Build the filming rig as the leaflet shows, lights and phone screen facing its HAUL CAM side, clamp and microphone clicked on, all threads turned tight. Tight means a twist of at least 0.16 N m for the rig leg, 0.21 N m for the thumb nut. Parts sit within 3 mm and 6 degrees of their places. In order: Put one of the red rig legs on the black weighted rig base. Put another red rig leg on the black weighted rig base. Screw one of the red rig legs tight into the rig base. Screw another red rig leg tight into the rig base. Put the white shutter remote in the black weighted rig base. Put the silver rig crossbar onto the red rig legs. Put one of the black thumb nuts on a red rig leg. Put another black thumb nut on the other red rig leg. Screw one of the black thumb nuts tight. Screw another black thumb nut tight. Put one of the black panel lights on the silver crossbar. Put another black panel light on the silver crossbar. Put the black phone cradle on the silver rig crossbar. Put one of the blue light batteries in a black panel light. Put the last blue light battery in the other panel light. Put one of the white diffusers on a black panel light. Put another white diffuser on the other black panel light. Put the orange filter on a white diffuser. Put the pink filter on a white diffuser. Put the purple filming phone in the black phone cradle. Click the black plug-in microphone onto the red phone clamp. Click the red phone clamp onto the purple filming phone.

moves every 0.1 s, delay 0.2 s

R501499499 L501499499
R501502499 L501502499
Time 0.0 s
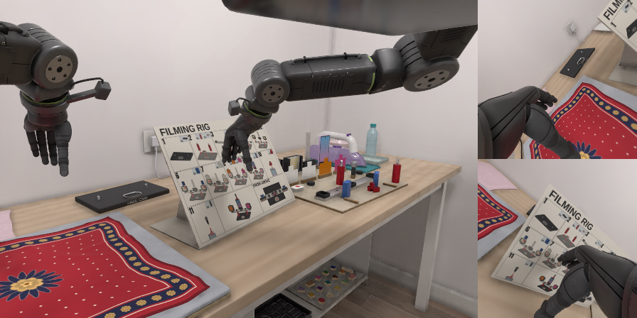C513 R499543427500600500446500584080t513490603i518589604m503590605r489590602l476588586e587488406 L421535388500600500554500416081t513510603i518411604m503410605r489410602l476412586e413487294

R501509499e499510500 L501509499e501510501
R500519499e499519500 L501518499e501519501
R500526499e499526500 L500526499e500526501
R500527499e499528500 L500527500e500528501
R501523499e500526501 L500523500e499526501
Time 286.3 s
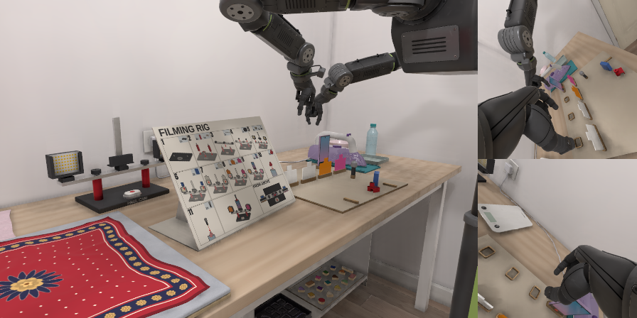C513 R573534564500600500434500575014t513521605i512558606m505537562r492534556l482533550e662470551 L556524512487599509445500416037t513494605i513427606m505463562r491466555l482467550e502455437

L555539504501496500500
L559534510501496500500e530545544
L561530514501497500500e536541547
L562528517501497500500e541539546
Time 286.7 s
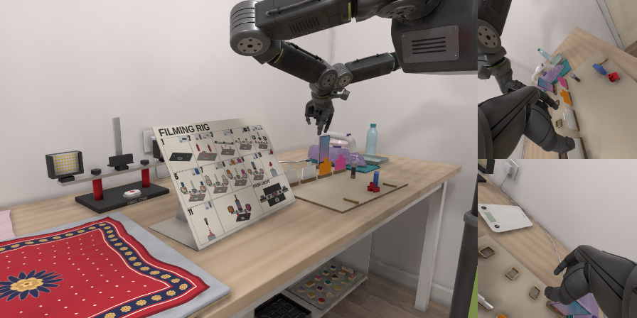C513 R573534564500600500434500575014t513521605i512558606m505537562r492534556l482533550e662470551 L574538512486599508449500414037t513494605i513427606m505463562r491466555l482467550e509472448

L561527518501497500500e546537543
L561527518501497501500
L561527518501497501500
L561527518500497501500
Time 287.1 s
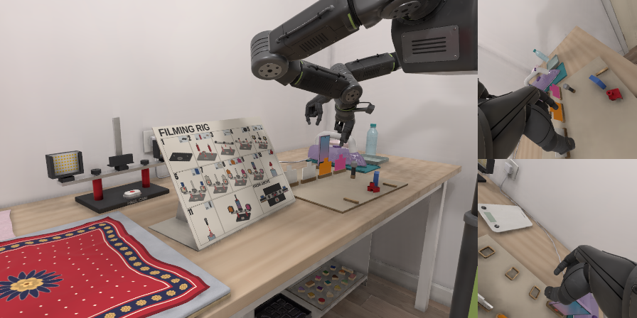C513 R573534564500600500434500575014t513521605i512558606m505537562r492534556l482533550e662470551 L594548518485599508453500412037t513494605i513427606m505463562r491466555l482467550e523484463

L560526518500497500500e558528527
L558525517e557523523
L550521514501498500500
L539517511e542518508
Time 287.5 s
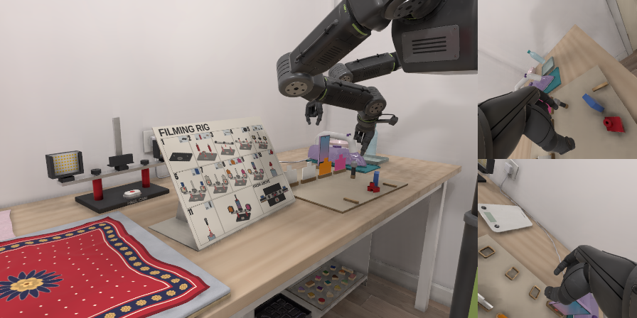C513 R573534564500600500434500575014t513521605i512558606m505537562r492534556l482533550e662470551 L613557525485599507456499410037t513494605i513427606m505463562r491466555l482467550e542494472

L524510506e527514502
Le513508500
hold
hold
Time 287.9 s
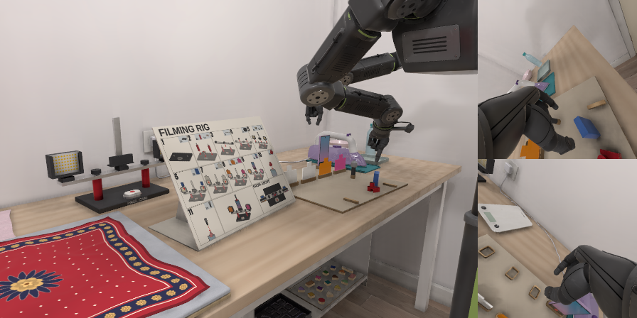C513 R573534564500600500434500575014t513521605i512558606m505537562r492534556l482533550e662470551 L624561528484599507457500410037t513494605i513427606m505463562r491466555l482467550e553499474

hold
hold
L500500499
L500502498
L499514496500501500500e502513490
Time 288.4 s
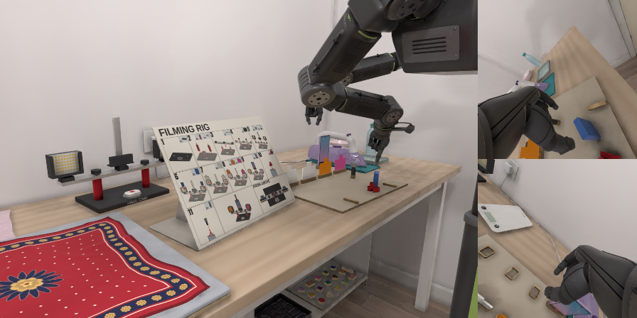C513 R573534564500600500434500575014t513521605i512558606m505537562r492534556l482533550e662470551 L624561528484599507457500410037t513494605i513427606m505463562r491466555l482467550e553499474

L498528493500503500500e505525479
L498537494e510533472
L498538495t500498500i500501500e513532471
L499527496t500492500i500507500e512523479
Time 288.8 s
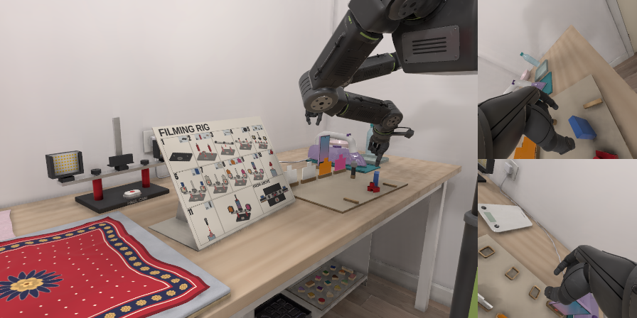C513 R573534564500600500434500575014t513521605i512558606m505537562r492534556l482533550e662470551 L624568527485599507455500411037t513494605i513427606m505463562r491466555l482467550e554505469

Lt500489500i500511500
Lt500489500i500511500
Lt500498500i500502500
Lt501493499i501507499m500500499r500500499l501500499
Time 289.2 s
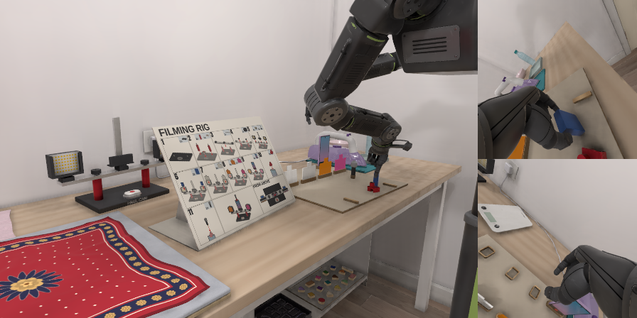C513 R573534564500600500434500575014t513521605i512558606m505537562r492534556l482533550e662470551 L624575526485599507454500411022t513485605i513436606m505463562r491466555l482467550e557511464

Lt501487497i501513497m500500497r500500497l501500498
Lt501486497i501514497
Lt501484497i502516497m500500497r500500498l501500498
Lm500500497r500500498l501500498
L499497499r500500498
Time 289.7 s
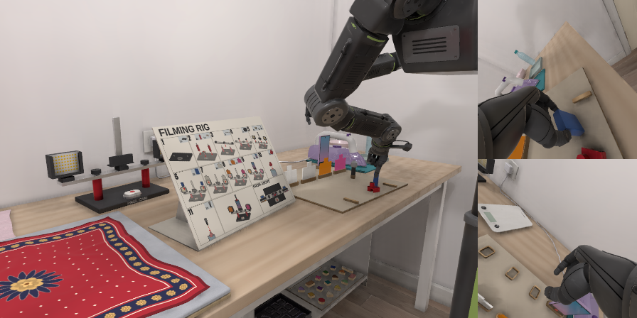C513 R573534564500600500434500575014t513521605i512558606m505537562r492534556l482533550e662470551 L623575526485599508455500411020t513483604i513438605m505463558r492466553l483467548e557511464

L499485499m500500497r500500498l500500498
L495471499
L483460499500501500500i501516496m500500498r500500498l500500498
L467457498500503500500
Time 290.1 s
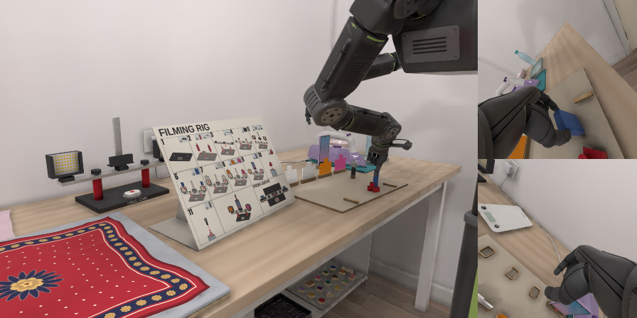C513 R573534564500600500434500575014t513521605i512558606m505537562r492534556l482533550e662470551 L623571526485599508455500411020t513483605i514438606m505463555r492466551l482467546e556510464

L450461498500504500500m500499498r500499498l500499498
L439469497500505500500e443472490
L433475497500505500500e442469485
L432478497499505500500e445466482
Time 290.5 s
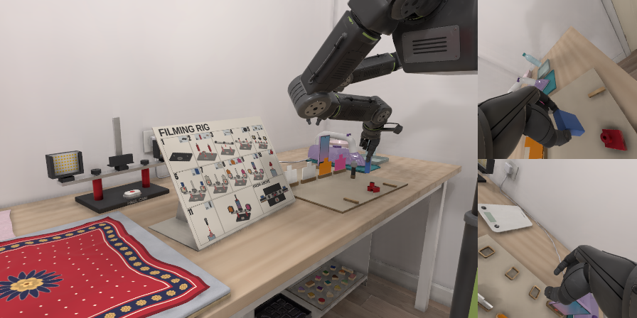C513 R573534564500600500434500575014t513521605i512558606m505537562r492534556l482533550e662470551 L610559526485599509451500413020t513483605i513438605m505462553r492466548l482466544e541504463

L432478497499505500500r500499499l500499499e448465478
L431478497499505500500e452463476
L431478498500505500500e456461475
R500500497 L431478498500506500500
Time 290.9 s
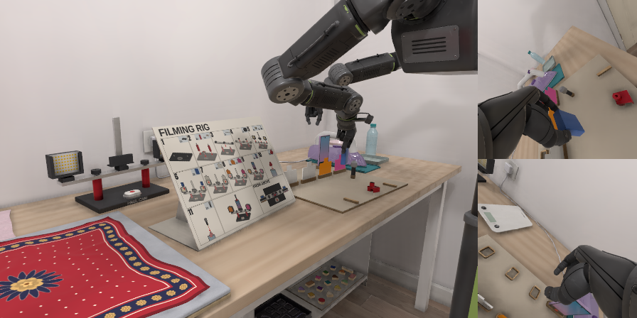C513 R573534564500600500434500575014t513521605i512558606m505537562r492534556l482533550e662470551 L588552525486599509446500416020t513483605i513438605m505462553r492465547l482465543e524493456

R498507490 L431478499500506500500
R495517481 L432478500500506500500
R491527470 L434476505500506500500
R489535462500501500500 L436473512500506500500
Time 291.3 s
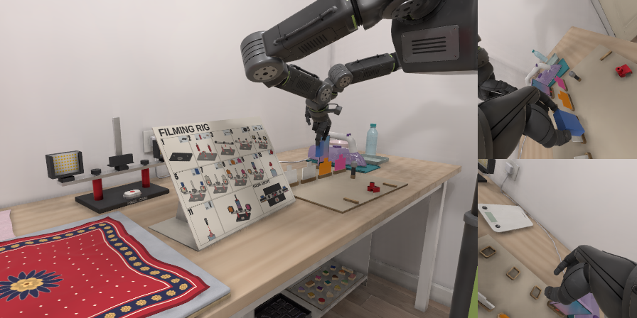C513 R572536561500600500434500575014t513521605i512558606m505537562r492534556l482533550e661472550 L565545525486599510440500420020t513483605i513438605m505462553r492465547l482465543e511480447

R487539457 L440470521500507500500
R487540457e475528486 L444468529500507500500
R489534463500501501500 L449466535500508500500
R492526471 L452465538500509500500
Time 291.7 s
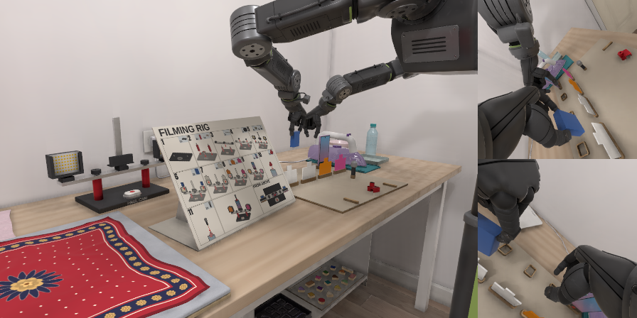C513 R568548549500600500435500576014t513521605i512558606m505537562r492534556l482533550e654481547 L544536531487599511434500425020t513483605i513438605m505462553r492465547l482465543e507468445

R496516482 L454464538500509500500
L457465537501509500500
L463470532501508500500
L471477525501506501500
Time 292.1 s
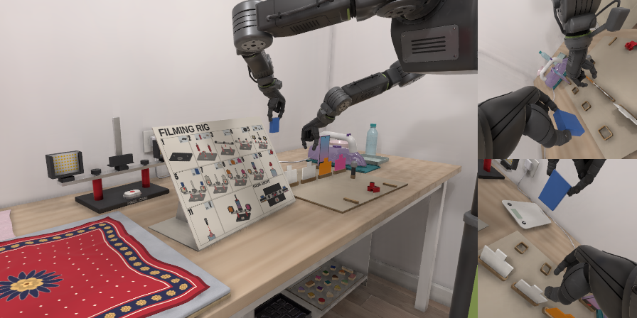C513 R565555542500600500436500576014t513521605i512558606m505537562r492534556l482533550e650486544 L528525544488599512427500431020t513483605i513438605m505462553r492465547l482465543e509466452

R501499499 L483485515
L492492507
hold
hold
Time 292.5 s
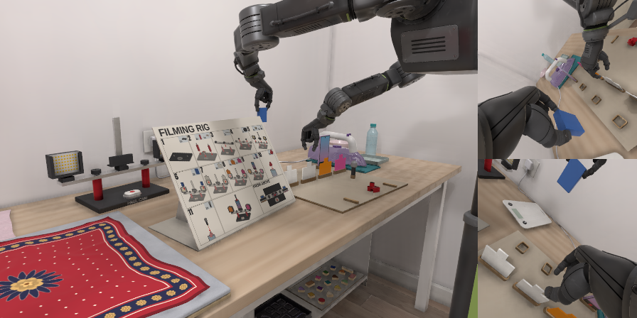C513 R565555541500600500435500576014t513521605i512558606m505537562r492534556l482533550e650486544 L520519551489599513424500435020t513483605i513438605m505462553r492465547l482465543e513465459

hold
R502514500
R502529499500500499500
R502539499
R502537499t499503500i500496500e492517489
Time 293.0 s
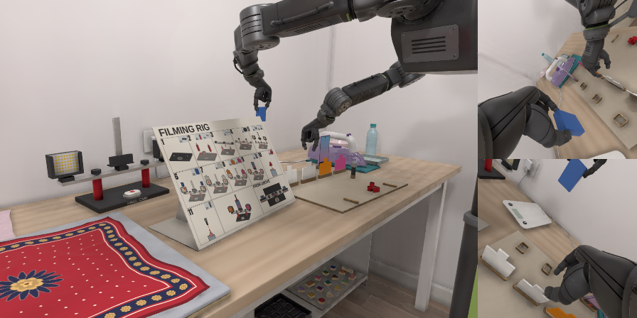C513 R565557541500600500435500576014t513521605i512558606m505537562r492534556l482533550e650488543 L520519551488598513424500435020t513483605i513438605m505462553r492465547l482465543e513465459

R501526499t499505500i500494500
Rt500505500i501493500
Rt500505500i501493500
R501500499t500504500i501493500
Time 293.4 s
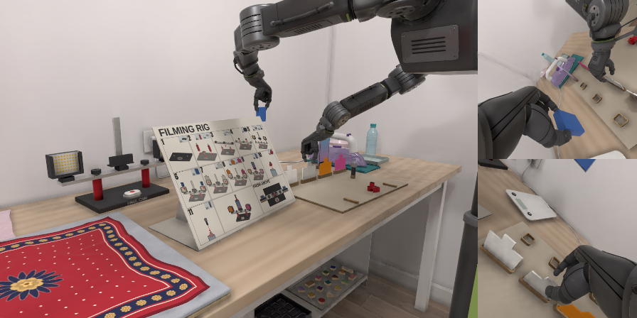C513 R566568541501600500435501576008t512524605i513554606m505537562r492534556l482533550e648492540 L520519551488598513424500435020t513483605i513438605m505462553r492465547l482465543e513465459

Rt500504500i501493500
Rt500505500i501493499
Rt500505500
Rt500505500
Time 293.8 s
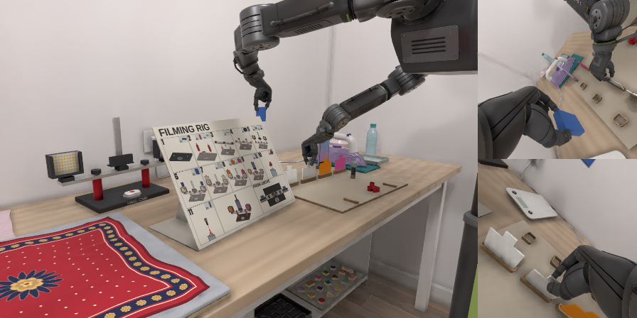C513 R566569541501600500435501576000t513529605i514546606m505537562r492534556l482533550e648492540 L520519551488598513424500435020t513483605i513438605m505462553r492465547l482465543e513465459

Rt500504498i500495498r500500499
Rt501506497i501491497m500500497r500500497l500500498
Rl501500498
Rt501507498r500500498l501500498
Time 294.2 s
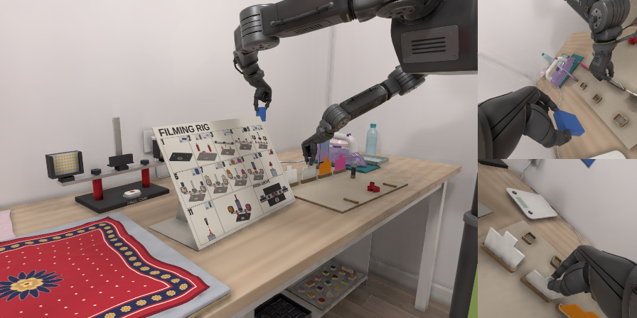C513 R566569541501600500435501576000t513531605i514543605m505537562r492534555l482533550e648492540 L520519551488598513424500435020t513483605i513438605m505462553r492465547l482465543e513465459

Rm500500497r500500498l501500498
R501497499i501494498r500500498l500500498
R501487499
R501474500m500500498r499500498l500500498
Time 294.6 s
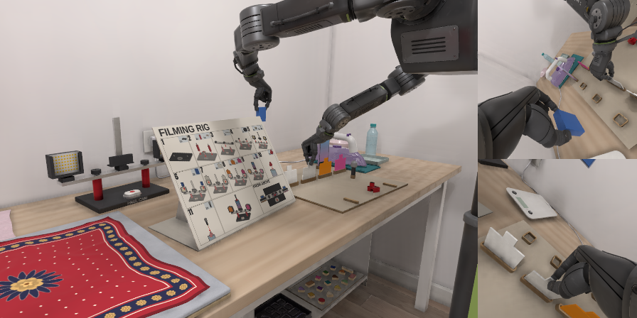C513 R566569541501600500435501576000t513530605i514542605m505537558r492534552l483533547e648492540 L520519551488598513424500435020t513483605i513438605m505462553r492465547l482465543e513465459

R502458501e506479513
R503448504e508473516
R507446515e513468518
R512450527r500501499l500501499
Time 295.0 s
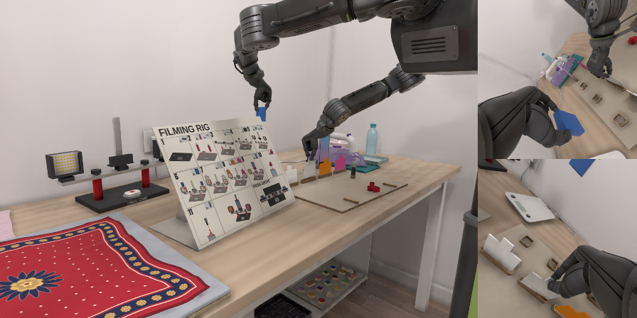C513 R566560542500600500436500576000t513531605i514542605m505537556r491534550l482533545e650487543 L520519551488598513424500435020t513483605i513438605m505462553r492465547l482465543e513465459

R517460539
R519468545
R518477542
R514483535
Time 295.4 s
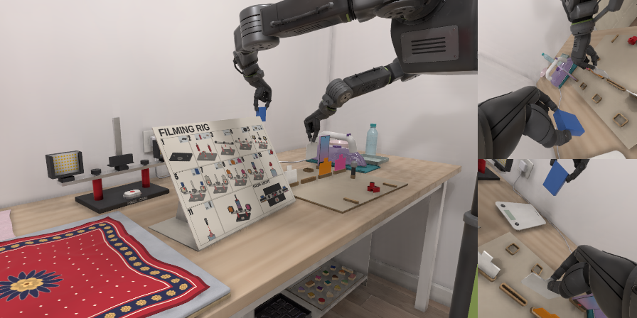C513 R569545551500600500435500576000t513531605i514542605m505537555r491534549l482534544e657477548 L520519551488598513424500435020t513483605i513438605m505462553r492465547l482465543e513465459

R509490521
hold
hold
hold
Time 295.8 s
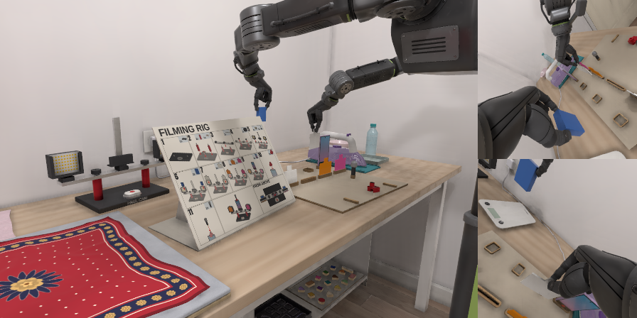C513 R574540562500600500435501576000t512531605i514542605m505537555r491535549l482534544e662474550 L520519551488598513424500435020t513483605i513438605m505462553r492465547l482465543e513465459

R501499499
hold
B502502501
B507508503
B515517507
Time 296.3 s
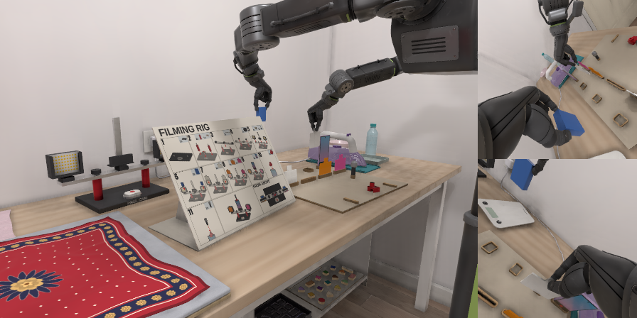C513 R574539562500600500435500576000t512531605i514542605m505537555r491535549l482534544e662474550 L520519551488598513424499435020t513483605i513438605m505462553r492465547l482465543e512465459

R497500499500500500500 L497501499500501499500 B523527511
B530535515
B536542518
B540547521
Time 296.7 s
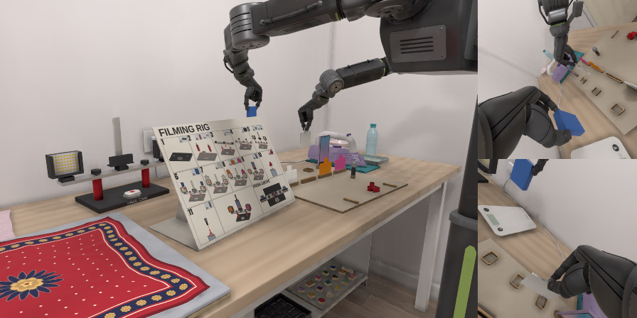C513 R557539562500600500433500574000t512531605i514542605m505537555r491535549l482534544e645474552 L504519549488598513425500433020t513483605i513438605m505462553r492465547l482465543e499466457

B543551522
B544552522
R501499498 B543551522
B541549521
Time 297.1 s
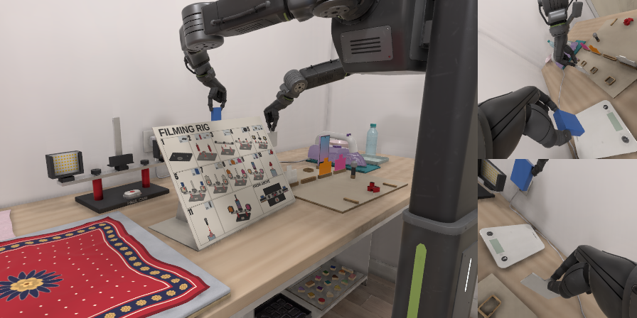C513 R522540560500600500429500570000t512531605i514542605m505537555r491535549l482534544e611474556 L470519544488599512429500429020t513483605i513438605m505462553r492465547l482465543e471465452

B539545519
B534539517
B527532514
B520524510
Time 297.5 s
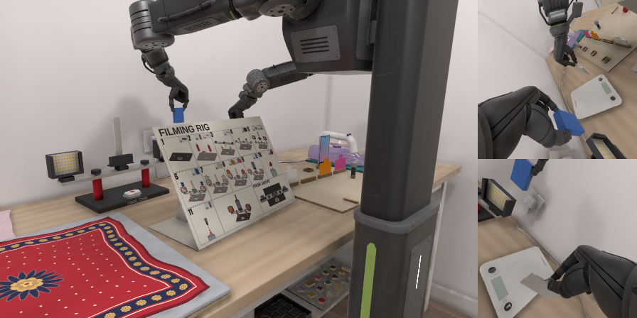C513 R489540556501600500425501566000t512531605i514542605m505537555r491535549l482534544e580474557 L438519538487599511434500425020t513483605i513438605m505462553r492465547l482465543e445465445

B513514506
Rt502509497i501495498r500501500
L505498500
hold
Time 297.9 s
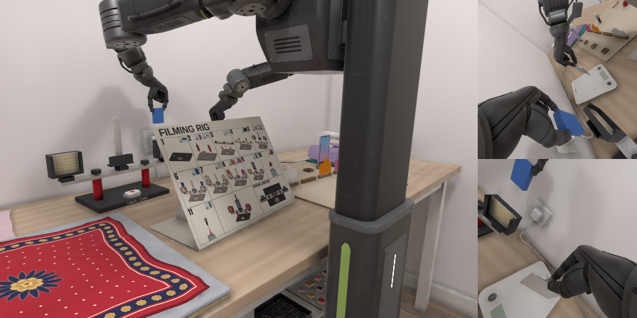C513 R478540554501600500424501564000t513531605i514542605m505537555r491535549l482534544e568474558 L427519535487599511435500424020t513483605i513438605m505462553r492465547l482465543e436465443

hold
hold
hold
hold
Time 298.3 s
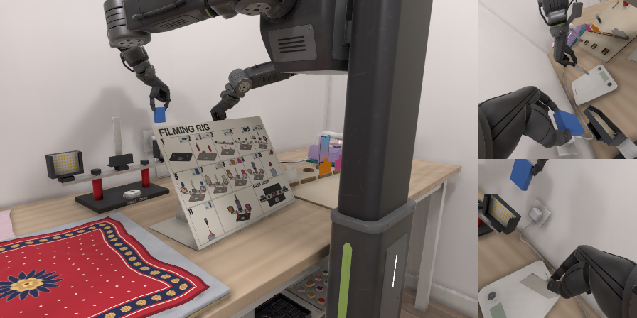C513 R479540555500600500424500565000t513531605i514541605m505537555r492535549l482534544e568474558 L428519535487599511435500424020t513483605i513438605m505462553r492465547l482465543e436465443

hold
hold
L503510499
L503522500
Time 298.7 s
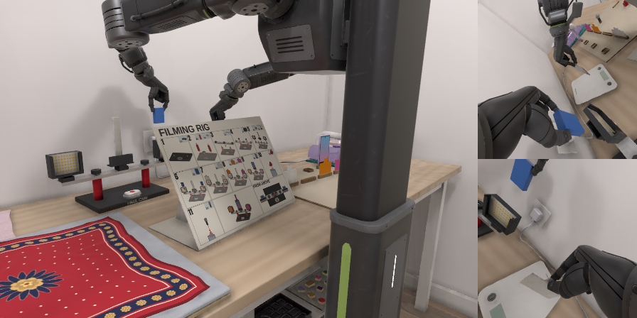C513 R479540555500600500424500565000t513531605i514541605m505537555r492535549l482534544e568474558 L428519535487599511435500424020t513483605i513438605m505462553r492465547l482465543e436465443

L503531500
L502529500
L502520499
L502510499
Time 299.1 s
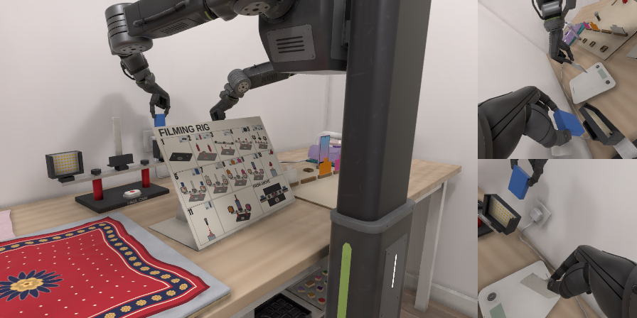C513 R479540555500600500424500565000t513531605i514541605m505537555r492535549l482534544e568474558 L429527535487599511435500424020t513483605i513438605m505462553r492465547l482465543e438470444

hold
L502500499500500501500
hold
hold
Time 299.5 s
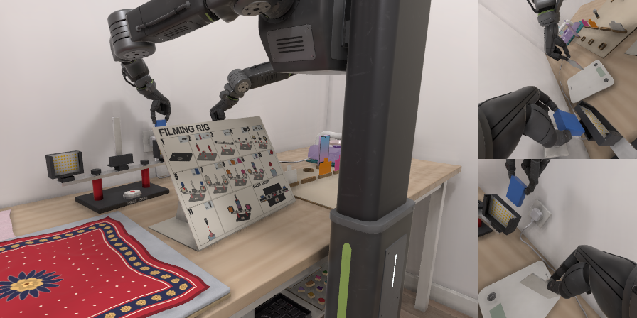C513 R479540555500600500424500565000t513531605i514541605m505537555r492535549l482534544e568474558 L429530535487599511435500424020t513483605i513438605m505462553r492465547l482465543e438471445

hold
hold
hold
L500498498
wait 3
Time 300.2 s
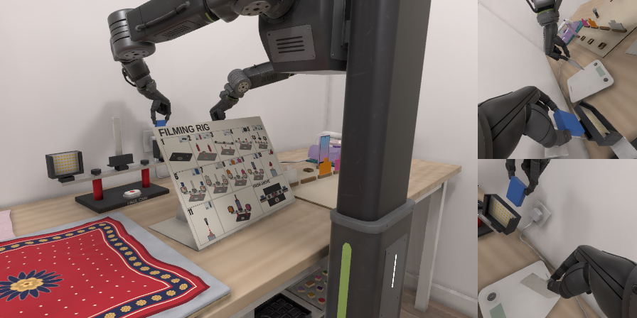C513 R479540555500600500424500565000t513531605i514541605m505537555r492535549l482534544e568474558 L429530535486598511435499424020t513483605i513438605m505462553r492465547l482465543e438471445

hold
L501511499500499500500
L500522499500498500500
L500527499
L499524499
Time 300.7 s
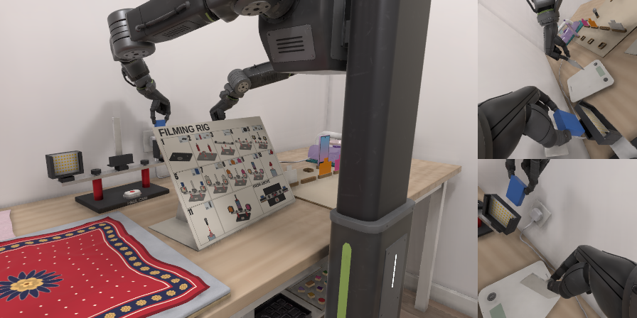C513 R479540555500600500424500565000t513531605i514541605m505537555r492535549l482534544e568474558 L429532535486598511435500424020t513483605i513438605m505462553r492465547l482465543e439473445

L500519499500499500500
L501514499
hold
hold
